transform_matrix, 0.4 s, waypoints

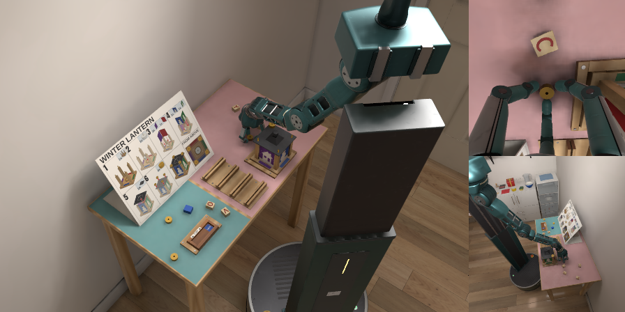R 469 219 15, 0 0 -100, -97 -24 0, 33, tips 0 -24 153, 22 13 152, -22 13 152. Base. Camera -797 431 1469, 62 -7 -78, -10 -99 1
matrix: 0.243 -0.970 -0.003 0.469 -0.970 -0.243 0.001 0.219 -0.002 0.002 -1.000 0.015; gripper: 0.033; thumb: 0.000 -0.024 0.153; index: 0.022 0.013 0.152; middle: -0.022 0.013 0.152
base: 0.000 0.000 0.000

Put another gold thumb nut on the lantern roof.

matrix: 0.243 -0.970 -0.004 0.469 -0.970 -0.243 0.001 0.219 -0.001 0.004 -1.000 0.015; gripper: 0.019; thumb: 0.000 -0.016 0.153; index: 0.015 0.009 0.152; middle: -0.016 0.009 0.152
